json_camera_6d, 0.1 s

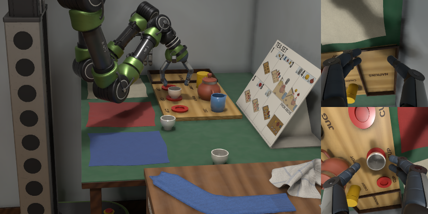R 61 -100 2116, -1 93 37, -100 -3 5, 66, tips 0 -42 145, 12 41 147, -12 41 147. L -52 -212 2372, -2 93 36, 8 -35 93, 59, tips 0 39 145, 12 -38 147, -12 -38 146. Base. Camera 763, 2 -93 -36
{"right": {"position": [0.061, -0.100, 2.116], "rotation": [-0.058, 0.364, -0.930, -0.998, -0.033, 0.049], "gripper": 0.066, "thumb": [0.000, -0.042, 0.145], "index": [0.012, 0.041, 0.147], "middle": [-0.012, 0.041, 0.147]}, "left": {"position": [-0.052, -0.212, 2.372], "rotation": [-0.996, -0.046, 0.070, 0.082, -0.354, 0.932], "gripper": 0.059, "thumb": [0.000, 0.039, 0.145], "index": [0.012, -0.038, 0.147], "middle": [-0.012, -0.038, 0.146]}, "base": [0.000, 0.000, 0.000]}

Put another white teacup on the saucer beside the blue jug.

{"right": {"position": [0.071, -0.089, 2.061], "rotation": [-0.144, 0.358, -0.922, -0.989, -0.065, 0.130], "gripper": 0.067, "thumb": [0.000, -0.042, 0.145], "index": [0.012, 0.041, 0.147], "middle": [-0.012, 0.041, 0.147]}, "left": {"position": [-0.052, -0.212, 2.372], "rotation": [-0.996, -0.046, 0.070, 0.082, -0.354, 0.931], "gripper": 0.060, "thumb": [0.000, 0.038, 0.145], "index": [0.012, -0.038, 0.146], "middle": [-0.012, -0.038, 0.146]}, "base": [0.000, 0.000, 0.000]}
